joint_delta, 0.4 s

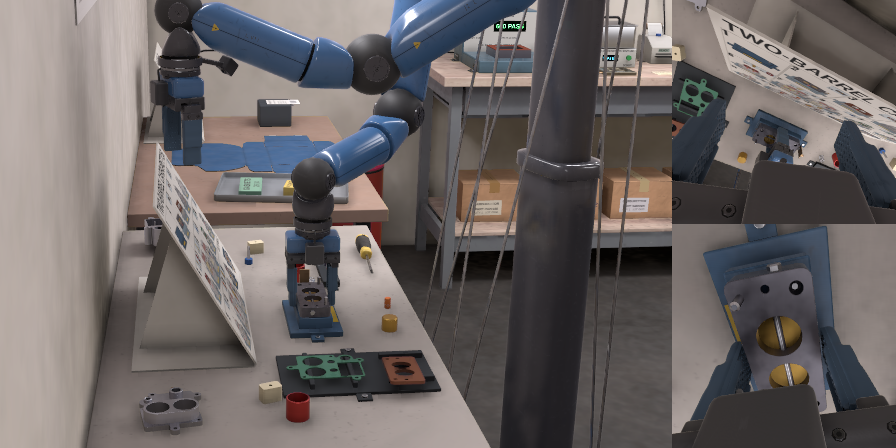R joints -33 8 76 0 -85 -39, 416 5 45, 0 0 -100, 95 -31 0, 60. L joints -18 50 62 0 -112 18, 661 27 346, 0 0 -100, 0 -100 0, 94. Torso joints 845. Base. Camera 1160 1648 746, -41 -86 -30, -90 43 2

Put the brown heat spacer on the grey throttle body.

R500495525500481501508 L500500501500499500500 B500500500
